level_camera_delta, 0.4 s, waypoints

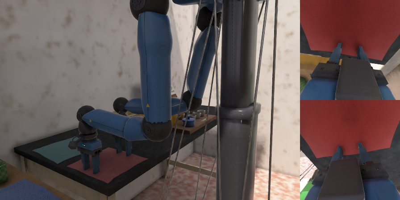R -138 442 1053, 0 100 0, -81 0 58, 50. L -253 442 893, 0 100 0, 81 0 -59, 50. Base. Camera 1255, -1 18 98, 100 3 0

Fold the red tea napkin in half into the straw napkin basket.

R501503499500500500490 L500502500500500500490 B500500500
